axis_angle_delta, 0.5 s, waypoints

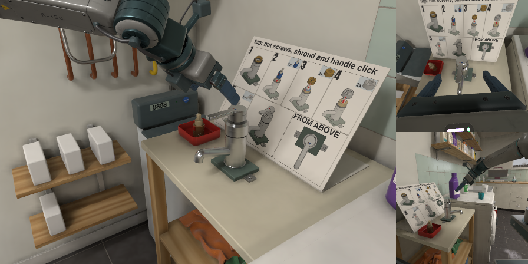R 582 -71 1013, 70 -9 -71, -14 -99 -1, 101. Base. Camera 97 -405 1235, 70 54 -47, 61 -80 -1

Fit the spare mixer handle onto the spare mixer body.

done
